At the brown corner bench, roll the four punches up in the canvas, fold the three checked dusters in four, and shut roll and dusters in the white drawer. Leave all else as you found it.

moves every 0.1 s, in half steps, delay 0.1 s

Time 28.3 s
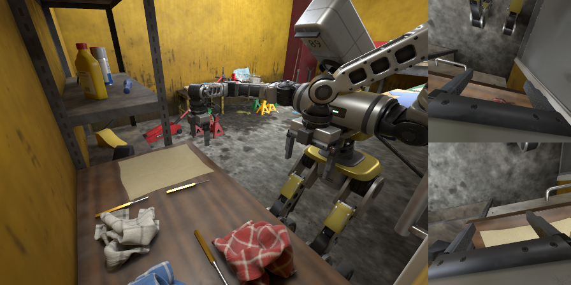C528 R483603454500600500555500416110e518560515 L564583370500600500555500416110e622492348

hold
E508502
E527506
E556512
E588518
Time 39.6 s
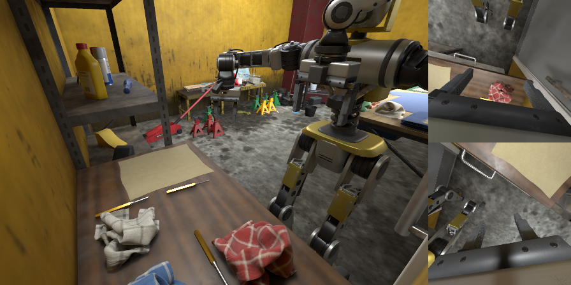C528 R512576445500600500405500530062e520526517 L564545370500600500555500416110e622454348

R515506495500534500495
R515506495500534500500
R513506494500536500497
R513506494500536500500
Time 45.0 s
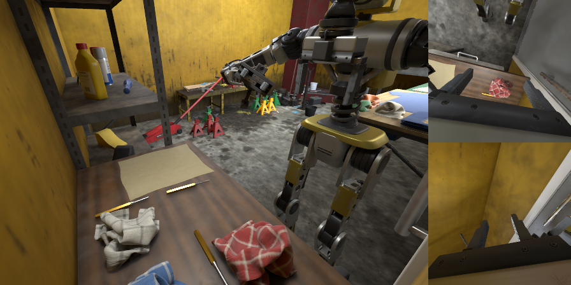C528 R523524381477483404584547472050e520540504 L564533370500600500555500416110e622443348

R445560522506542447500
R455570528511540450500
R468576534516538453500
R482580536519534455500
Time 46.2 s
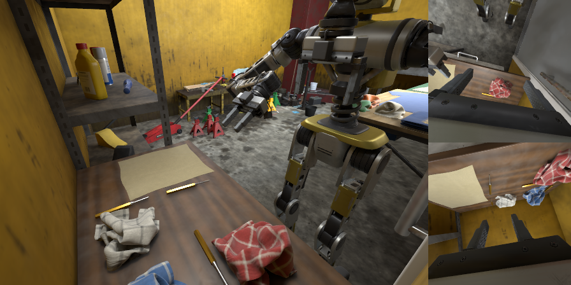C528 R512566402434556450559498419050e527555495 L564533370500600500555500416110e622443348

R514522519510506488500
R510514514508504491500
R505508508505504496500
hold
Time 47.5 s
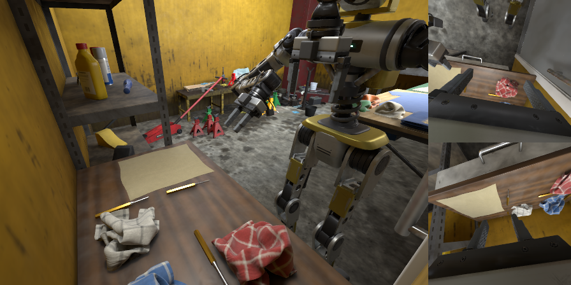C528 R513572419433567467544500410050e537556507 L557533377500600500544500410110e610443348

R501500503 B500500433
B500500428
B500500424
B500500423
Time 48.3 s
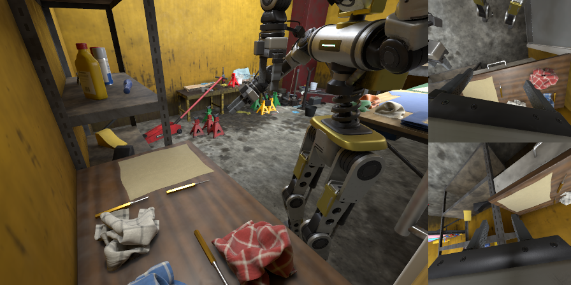C528 R516572465426567497504500400050e572556534 L539534408500600500504500400110e578443359

L500500500 B500500439
B500500447
B500500457
R498500498 B500500467
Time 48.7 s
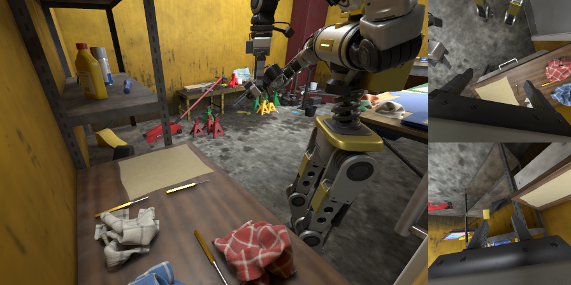C528 R525572485427567512483500401050e595556542 L536533426500600500484500401110e563443370

L500500498 B500500477
B500500488
R500500498 L500500498 B505500497
B517500501
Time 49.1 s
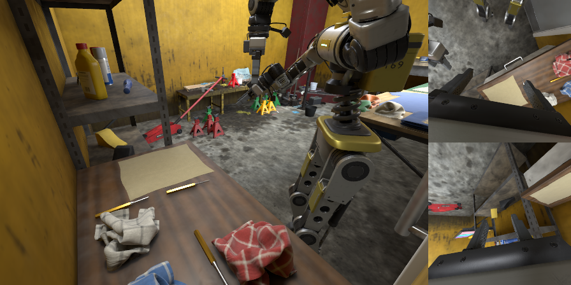C528 R528572491427567517478500403050e600556543 L535534431500600500478500402110e560443373

B532500500
B545500500
B553500500
B554500500
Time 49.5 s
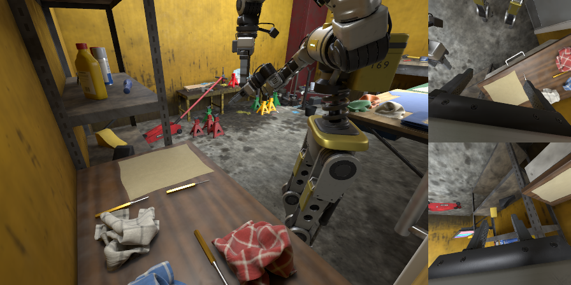C528 R513572494427567517478500403050e581556547 L520533434500600500478500402110e542443377

B549500499
B539500499
B525500500
hold
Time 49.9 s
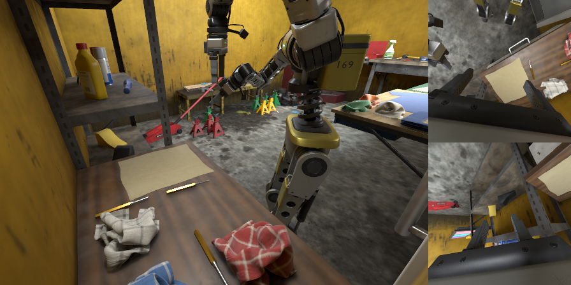C528 R493572498428567517477500403050e564556550 L500534438500600500478500402110e525443381

B502500507
B502500517
B507500529
R496502499 L496502499 B510500540
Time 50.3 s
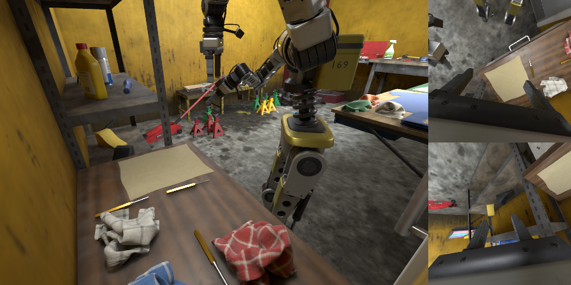C528 R490572495427567514481500402050e558556550 L499533436500600500481500402110e526443378

B513501550
R500500498500498500500 B515501558
R500500498 L500500498 B517501565
B518501570
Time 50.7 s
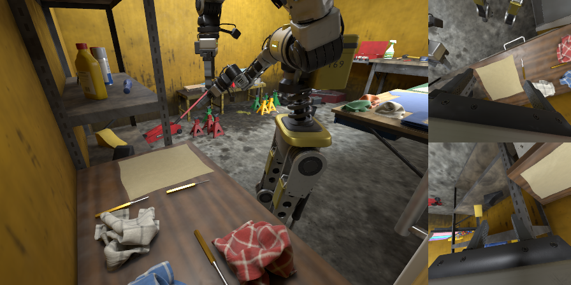C528 R478572482426567504495500400050e540556546 L496533425500600500495500400110e530443372

B519501574
B519501577
B519501577
B519501575
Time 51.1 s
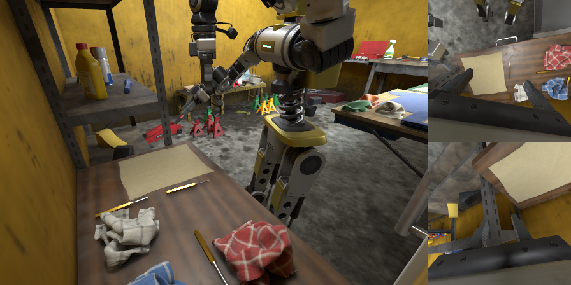C528 R462572455427567485521500402050e502556530 L494533403500600500520500402110e542443360

B518501572
B517501567
B515501561
B513501553
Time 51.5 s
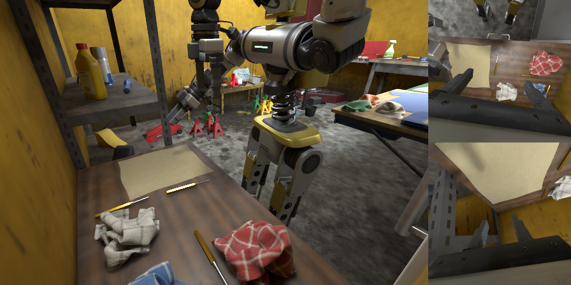C528 R455572432431567471539500408050e483556516 L496534387500600500539500408110e550443355

B511501543
B508500533
B505500522
R501500503 B503500511
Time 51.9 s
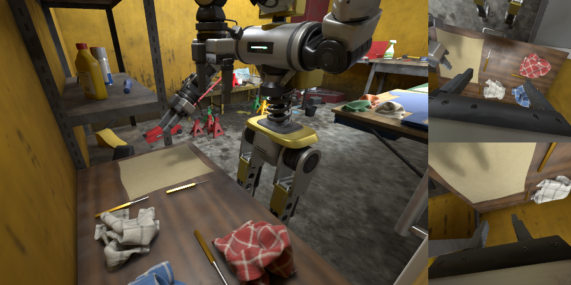C528 R453572415436567462551500414050e469556502 L499534376500600500551500414110e557443351

R501500503 L499500502
R499500502 L499500502
hold
hold
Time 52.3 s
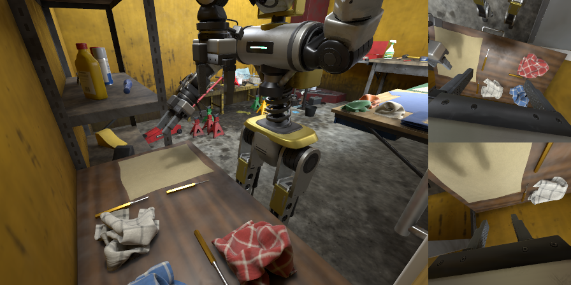C528 R452572413437567461553500415050e467556501 L500534375500600500553500415110e558443351

hold
hold
Re507506500
Re527528498
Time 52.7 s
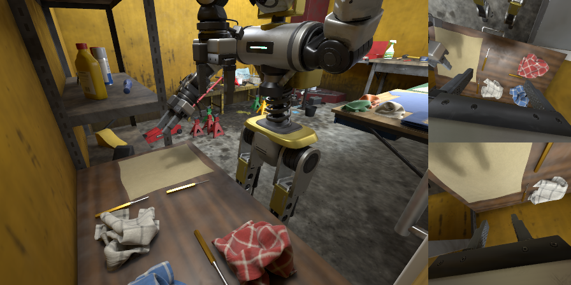C528 R452572413437567461553500415050e468557501 L500533375500600500552500415110e558443351

R501500498e546546493
Re557552491
Re562550487
Re567550483
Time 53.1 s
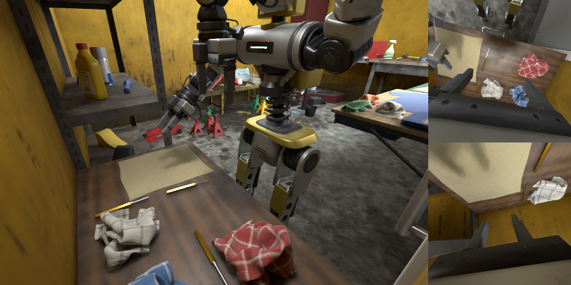C528 R452572413437567460553500415050e479567499 L500533375500600500553500415110e558443351

Re572546479
Re574542475
Re575538469
Re558526475
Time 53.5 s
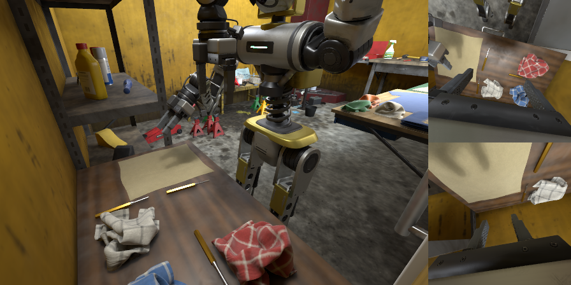C528 R452572413437567460553500415050e491574495 L500533375500600500553500415110e558443351

R500500500
hold
hold
hold
R506502487503502495500
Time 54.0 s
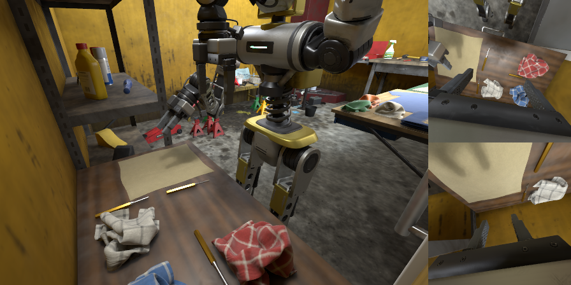C528 R452572413437567461553500415050e499578492 L500533375500600500553500415110e558443351

R512506472506502487497
R519512458510504480500
R526518450513506475500
R528524447513504471500
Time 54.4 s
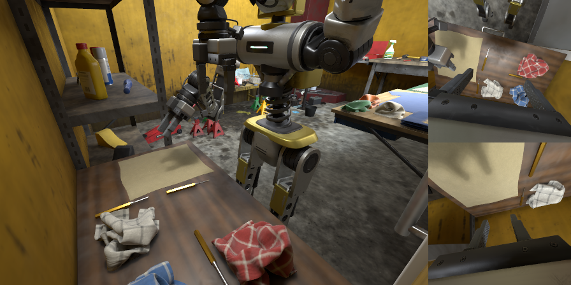C528 R455573407442574465551499414047e498579481 L500533375500600500553500415110e558443351

R527528449513504471497
R527532453513506471500
R526536455513506471500
R523538458512506472500
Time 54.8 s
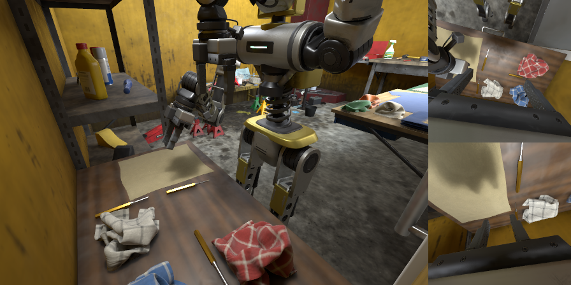C528 R462580395461589477547497412044e499577460 L500533375500600500553500415110e558443351

R524540461512506472496
R525542464512504472500e492484460
R524542465514504473500e483482466
R521550470517502473500
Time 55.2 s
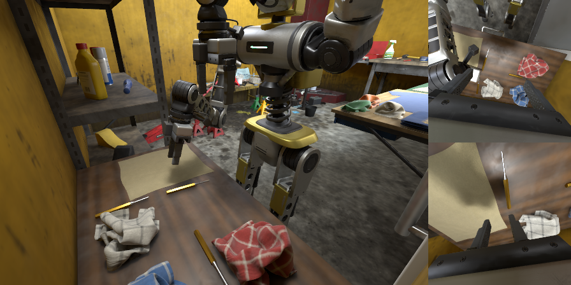C528 R466588387478597486543497410040e499574452 L500533375500600500553500415110e558443351

R520556475516500474496
R516550482513500480500
R511538486508500484500e492492486
R505520491e489496495
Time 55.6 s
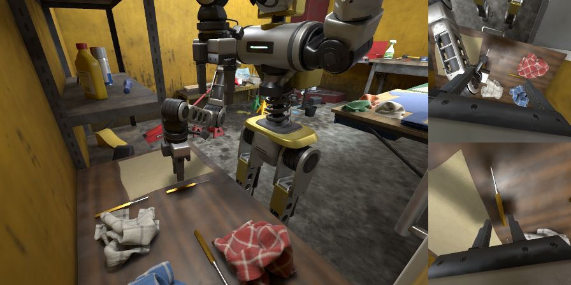C528 R471600381498600499542500409036e498570444 L500533375500600500553500415110e558443351

R500506500501500498500
hold
hold
hold
R500506500
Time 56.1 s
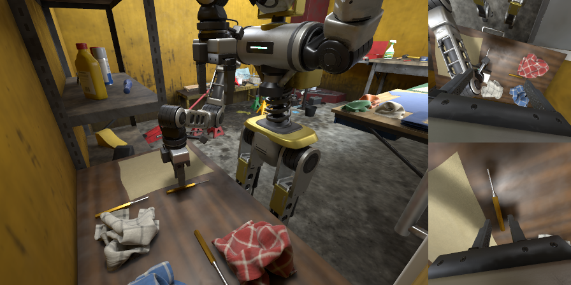C528 R471602381500600500542500409036e497570444 L500533375500600500553500415110e558443351

R500510500
R500512500
R500512500
R500512500
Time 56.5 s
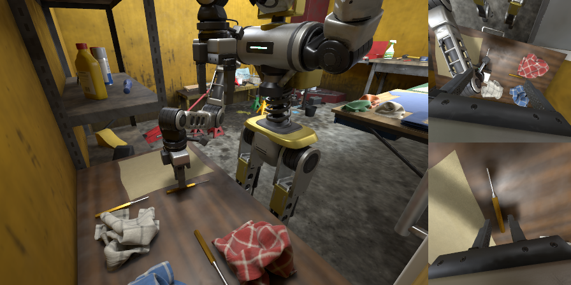C528 R471605381500600500542500409036e497571445 L500533375500600500553500415110e558443351

R500510500
R500510500
R500512500
R500512500
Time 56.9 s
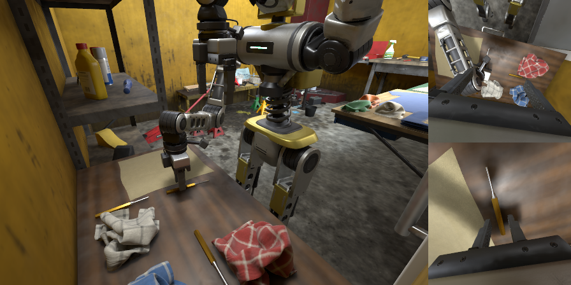C528 R471607381500600500542500409036e498571445 L500533375500600500553500415110e558443351

R500512500
R500508500
hold
hold
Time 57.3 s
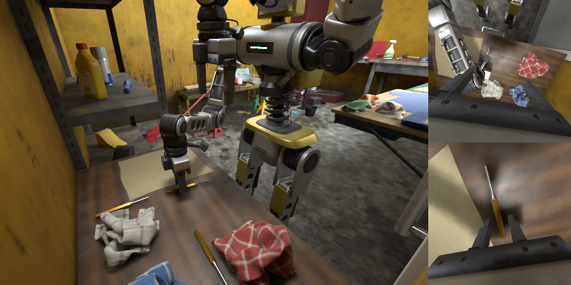C528 R471609381500600500542500409036e498571446 L500533375500600500553500415110e558443351

R500500500
R500502500
R500506500
R500506500
R500504500
R500504500
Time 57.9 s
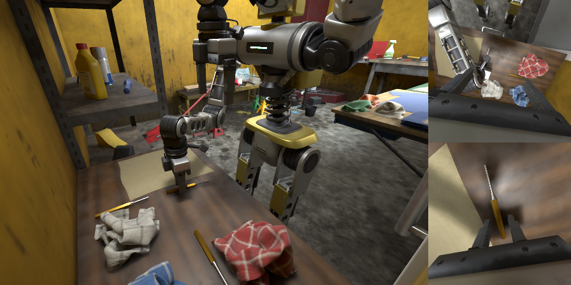C528 R471610381500600500542500409036e498571446 L500533375500600500553500415110e558443351

R500506500
R500506500
R500506500
R500506500
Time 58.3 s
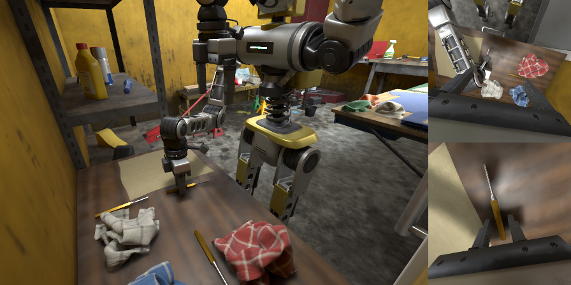C528 R471611381500600500542500409036e498572446 L500533375500600500553500415110e558443351

R500506500
R500504500
R500504500
R500508500
R500510500
R500500500
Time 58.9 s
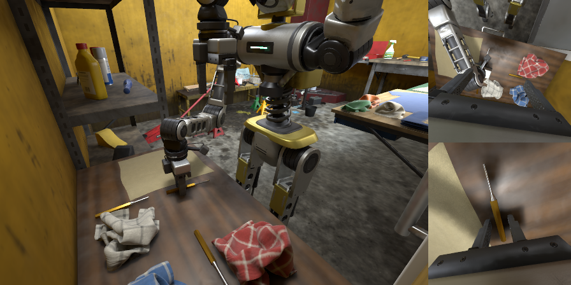C528 R471612381500600500542500409036e498572446 L500533375500600500553500415110e558443351

hold
hold
hold
hold
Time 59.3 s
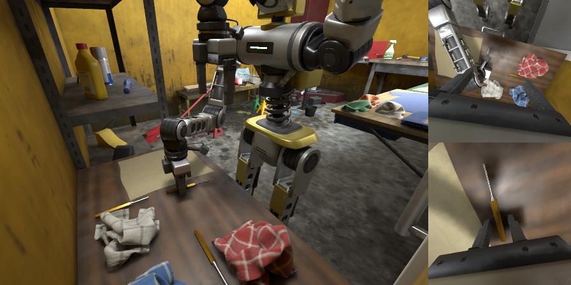C528 R471612381500600500542500409036e498572446 L500533375500600500552500415110e558443351

hold
R500500500500500500482
hold
hold
hold
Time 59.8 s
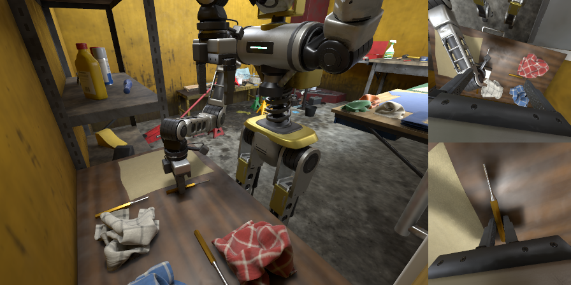C528 R471612381500600500542500409018e498572446 L500533375500600500553500415110e558443351

R500500500500500500482
hold
hold
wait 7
R499486502497496505500
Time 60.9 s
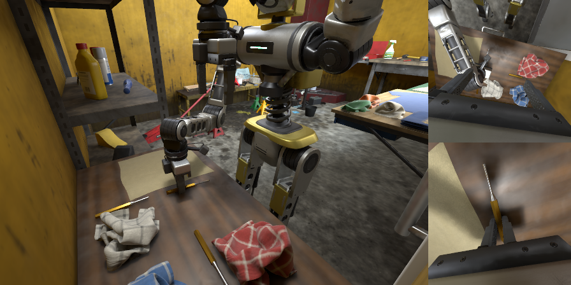C528 R471612381500600500542500409013e498572446 L500533375500600500553500415110e558443351

R497472505493490512500
R494466510492484516500
R493468515492478516500
R493478519496472514500
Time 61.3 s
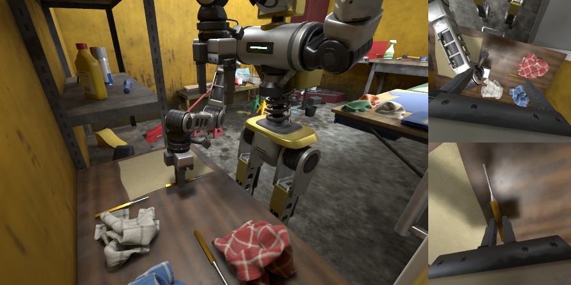C528 R470606382491599494550500413013e498573449 L500533375500600500553500415110e558443351

R494490522502468508500
R493496524504466505500
R491496525504466505500
R489494529505466508500
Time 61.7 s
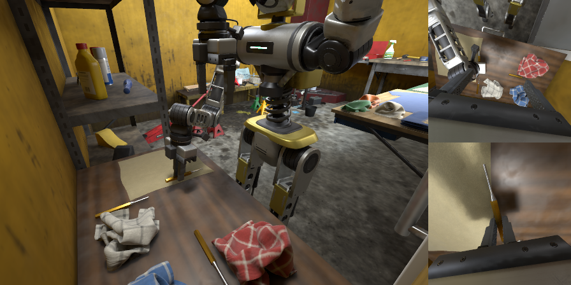C528 R468603388486599492572505430013e494575458 L500533375500600500553500415110e558443351

R488496530505466508500
R487496529504466505500
R487498529504466505500
R487496529504466505500
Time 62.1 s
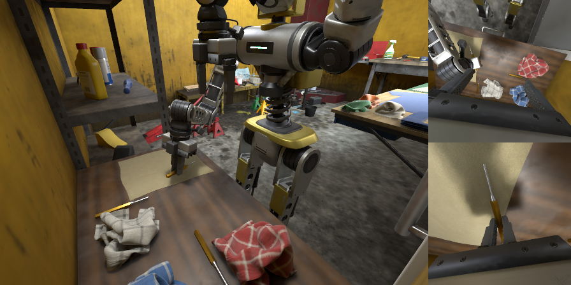C528 R466603394484598491585510449013e490575464 L500533375500600500553500415110e558443351

R488496530504466505500
R487498529506466506500
R487500529505466508500
R486498527503466507500
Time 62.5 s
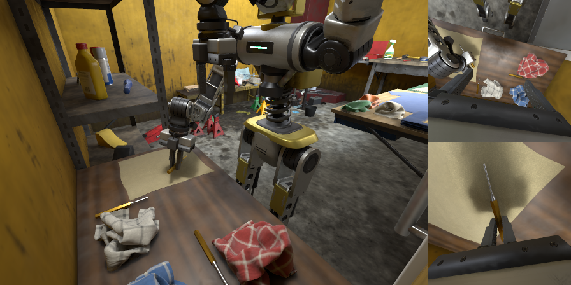C528 R463602400482598490595515473013e485574472 L500533375500600500553500415110e558443351

R486498527504466505500
R485498524504466505500
R489500521504466505500
R490502520507466504500
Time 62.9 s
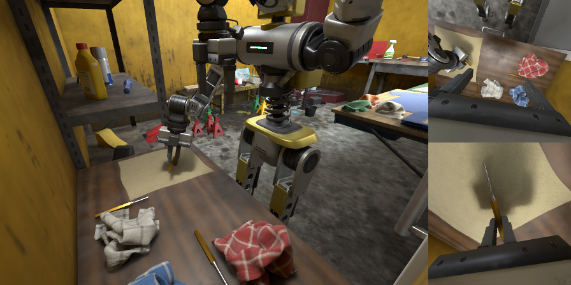C528 R460602406480597487598520500013e480571480 L500533375500600500553500415110e558443351

R490504517508466502500
R491508518508468498500
R492514516509468496500
R493518515508466498500
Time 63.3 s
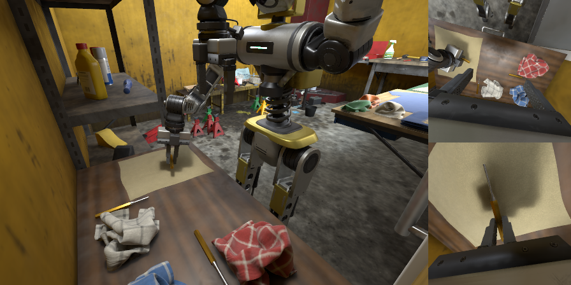C528 R458604410484598489594519529013e475568486 L500533375500600500553500415110e558443351

R493520515510468499500
R493516512507474500500
R495512509506480499500
hold
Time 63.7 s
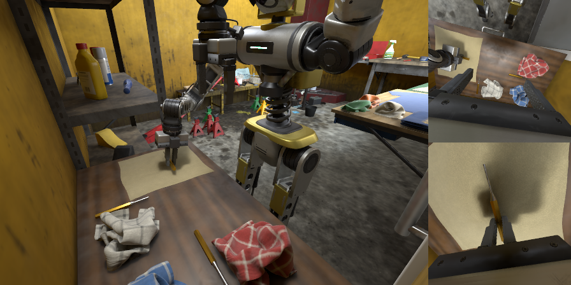C528 R457608413486599491587516547013e473566488 L500533375500600500553500415110e558443351

hold
hold
R500500500
R500502500
R500504500
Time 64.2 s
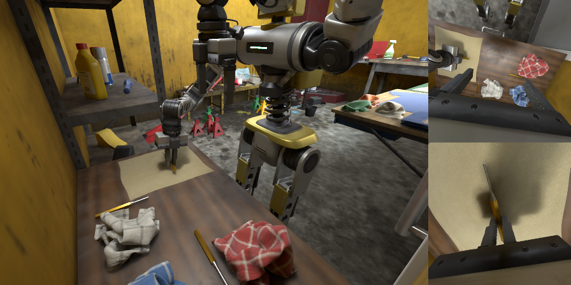C528 R457608413487599492586516549013e473565488 L500533375500600500553500415110e558443351

R501506498
R501506498
R500504500
R500504500500498500500
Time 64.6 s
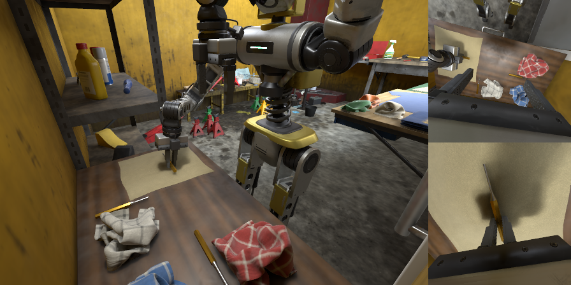C528 R457610413487599492586516549013e473566488 L500533375500600500553500415110e558443351

R500504500
R500504500
R500504500
R500504500
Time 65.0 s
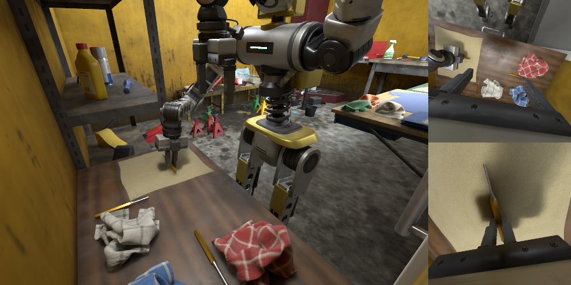C528 R457610413487599491585516550013e473566488 L500533375500600500553500415110e558443351

R500504500
R500504500
hold
R500500500
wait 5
R500500500500500500510
hold
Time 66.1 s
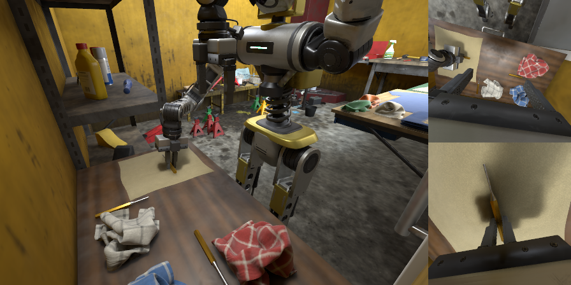C528 R457611413487599491585516550020e473566488 L500533375500600500553500415110e558443351

R502498501
R500494500
R498482496497506501500
R494460491492516505500
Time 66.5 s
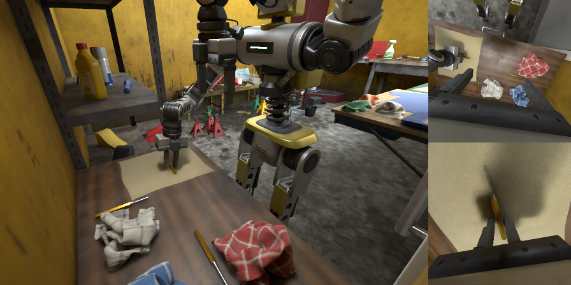C528 R456609412487599491586516548023e473566488 L500533375500600500553500415110e558443351

R491454485491524506503
R489470479492528502500
R487486475491532499500
R486494473490534496500
